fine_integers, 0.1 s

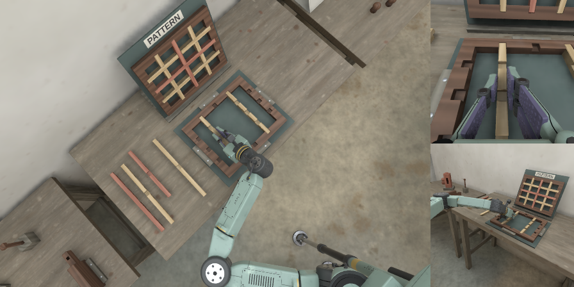R 832 -103 38, 80 0 -59, 1 -100 2, 15. Base. Camera 655 91 1162, 14 -14 -98, -70 -72 0
83211,-10273,3757,27929,287,14073,1550,0,0,0

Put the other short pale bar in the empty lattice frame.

83218,-10286,3685,27935,271,14046,2983,-12,16,1
